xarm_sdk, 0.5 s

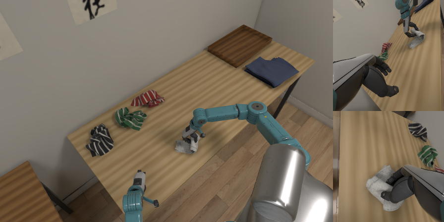R 553 -221 66, -33 -20 -92, 78 49 -39, 12, tips 15 32 124, 21 58 125, 4 60 125. L 574 175 171, 11 -13 -99, -65 74 -17, 46, tips 15 -17 124, 21 -77 125, 4 -77 125. Base. Camera 218 413 1223, 40 -48 -78, -78 -62 -2
right.set_servo_cartesian([553.0, -221.2, 66.0, -157.3, 0.0, 121.9])
right.set_gripper_position(108)
right.move_thumb(14.9, 32.2, 124.4)
right.move_index(20.6, 58.4, 125.3)
right.move_middle(4.5, 60.5, 124.5)
left.set_servo_cartesian([573.8, 175.2, 171.5, -170.1, -0.2, -139.0])
left.set_gripper_position(405)
left.move_thumb(14.6, -16.5, 124.1)
left.move_index(21.0, -77.3, 125.1)
left.move_middle(3.9, -77.4, 125.0)
base.move(0.0, 0.0, 0.0)

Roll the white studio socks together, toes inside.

right.set_servo_cartesian([568.4, -209.5, 65.9, -139.9, 0.1, 123.6])
right.set_gripper_position(89)
right.move_thumb(15.1, 33.3, 124.5)
right.move_index(20.5, 56.8, 124.9)
right.move_middle(4.5, 60.0, 125.5)
left.set_servo_cartesian([573.7, 175.1, 171.5, -170.1, -0.2, -139.0])
left.move_thumb(14.7, -16.3, 124.1)
left.move_index(20.9, -77.7, 125.0)
left.move_middle(3.9, -77.6, 125.0)
base.move(-0.1, -0.1, 0.0)
